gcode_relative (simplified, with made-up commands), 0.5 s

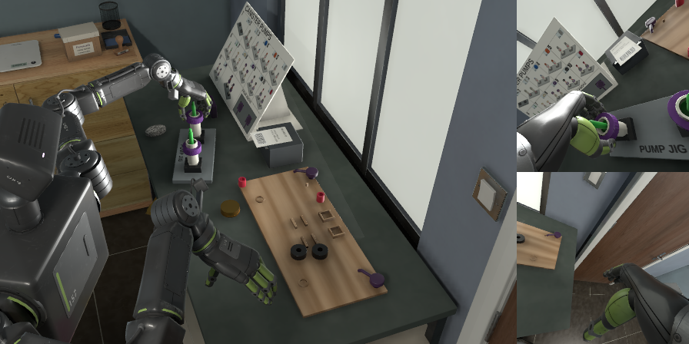R 426 -2 281, 0 0 -100, 100 0 0, 96, tips 15 -12 123, 21 106 124, 4 106 125, -13 107 122, -28 104 102. L 148 764 113, -7 9 -99, -86 -51 2, 48, tips 15 -15 124, 21 -78 125, 4 -79 126, -12 -73 122, -27 -74 109. Base. Camera 565 -705 1183, -11 75 -65, 99 15 0

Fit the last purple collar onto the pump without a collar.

T2 G91 G1 X0.7 Y-0.8 Z-2.7 A-1.4 B-0.9 C0.0 S33.3
